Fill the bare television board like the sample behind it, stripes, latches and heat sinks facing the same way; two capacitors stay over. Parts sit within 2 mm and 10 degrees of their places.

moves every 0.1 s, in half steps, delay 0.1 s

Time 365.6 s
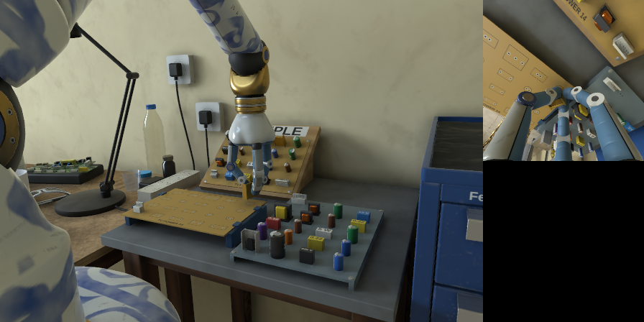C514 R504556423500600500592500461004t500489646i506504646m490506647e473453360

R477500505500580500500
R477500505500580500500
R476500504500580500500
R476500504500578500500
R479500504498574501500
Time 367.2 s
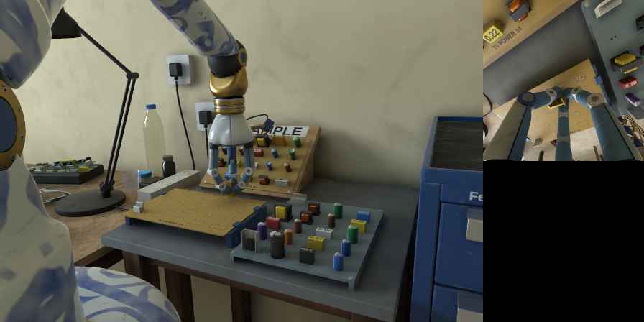C514 R494556425500600500502500400004t500489646i506504646m490506647e458454364

Rt500508496
hold
hold
R502500499503498501500
R503504501506494501500
R503506501506492501500
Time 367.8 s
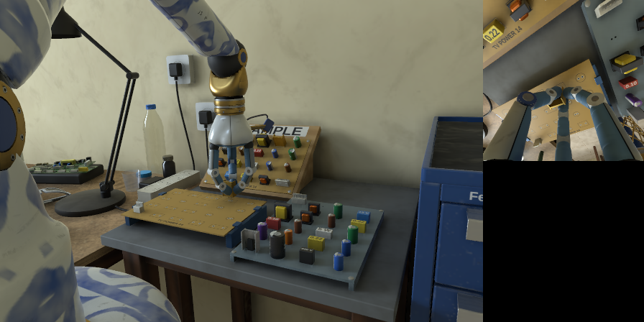C514 R494556424499600501502501400004t500489647i507504646m490506647e459454363

R500506500
R500506500501500502500
R500506500
R502506499
R500500500t500508496i495496497m508492495
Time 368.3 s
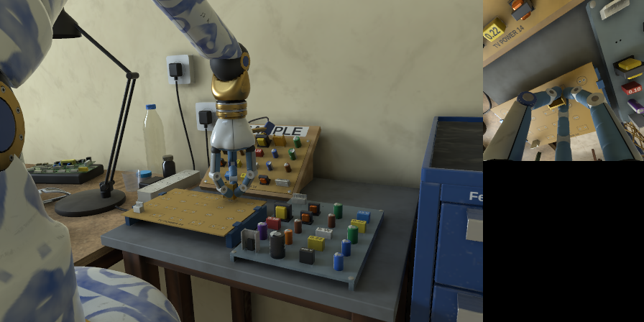C514 R495558425498600503505503400004t500489646i507504646m490506647e460454363

hold
Rt500509496
hold
hold
hold
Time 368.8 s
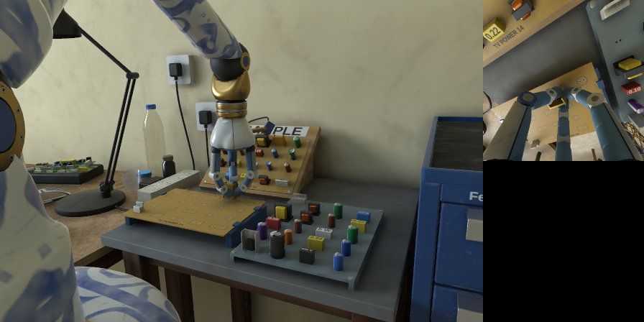C514 R495558425498600503505503400004t500489646i507504646m490506647e460454363

R500498500t500507496i496497498m506492495
R500496500i497497498
R500496500m506493496
R500496500
hold
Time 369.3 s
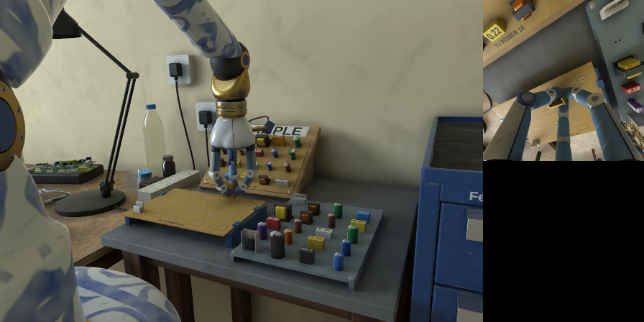C514 R495557425498600503505503400004t500489646i507504646m490506646e460453363

hold
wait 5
R502500499497498499500
R501500502494494494500
R501502502494494494500
R498504501
